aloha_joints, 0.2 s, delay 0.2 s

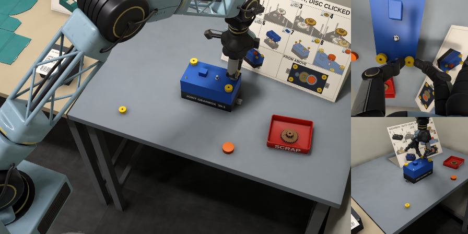R joints 35 47 10 80 -9 54 -26, 749 -384 116, 0 0 -100, 100 6 0, 18, tips 0 -22 176, 30 126 156, 0 19 178, -30 126 156. Torso joints 484. Base. Camera -259 -683 1291, 52 28 -80, 39 -92 -6
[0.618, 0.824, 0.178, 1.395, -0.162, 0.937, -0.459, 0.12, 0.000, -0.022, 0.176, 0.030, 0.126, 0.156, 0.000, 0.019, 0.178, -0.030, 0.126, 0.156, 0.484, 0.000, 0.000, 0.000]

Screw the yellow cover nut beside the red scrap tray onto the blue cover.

[0.499, 0.818, -0.012, 1.390, 0.011, 0.935, 0.205, 0.02, 0.000, -0.006, 0.169, 0.030, 0.127, 0.154, 0.000, -0.003, 0.168, -0.030, 0.126, 0.156, 0.484, 0.000, 0.000, 0.000]
